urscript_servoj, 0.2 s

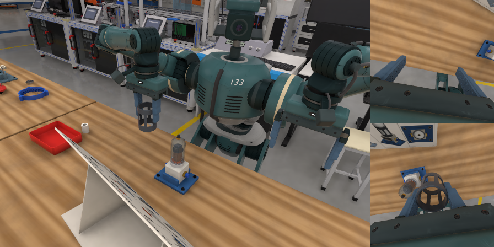R joints 120 28 -91 97 -62 99 -110, 408 -86 220, 0 0 -100, 1 -100 0, 53. L joints -7 126 30 110 131 -94 34, 347 319 244, 0 0 -100, 0 -100 0, 110. Torso joints 254. Base. Camera 852 328 560, -72 -46 -52, -56 82 6
servoj([2.0954, 0.4958, -1.5910, 1.6976, -1.0810, 1.7300, -1.9183]) # right
rq_move(133) # right
servoj([-0.1261, 2.2027, 0.5294, 1.9234, 2.2839, -1.6454, 0.5960]) # left
rq_move(0) # left
set_torso([0.254])
set_base([0.000, 0.000, 0.0000])

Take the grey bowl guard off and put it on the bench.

servoj([2.0303, 0.5808, -1.6412, 1.7823, -1.1590, 1.6684, -1.9479]) # right
rq_move(156) # right
servoj([-0.1258, 2.2024, 0.5288, 1.9244, 2.2829, -1.6451, 0.5962]) # left
